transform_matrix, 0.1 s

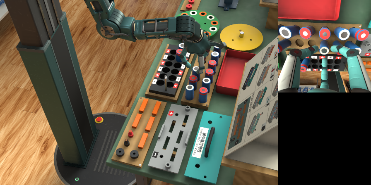R 469 48 94, 0 0 -100, -57 -82 0, 41, tips 0 -28 152, 25 14 152, -25 14 152. Base. Camera 563 -1014 1114, -21 64 -74, 97 22 -8
matrix: 0.822 -0.569 0.000 0.469 -0.569 -0.822 -0.003 0.048 0.002 0.002 -1.000 0.094; gripper: 0.041; thumb: 0.000 -0.028 0.152; index: 0.025 0.014 0.152; middle: -0.025 0.014 0.152
base: 0.000 0.000 0.000

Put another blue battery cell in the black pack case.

matrix: 0.822 -0.570 0.002 0.469 -0.570 -0.822 -0.003 0.048 0.003 0.001 -1.000 0.080; thumb: 0.000 -0.029 0.152
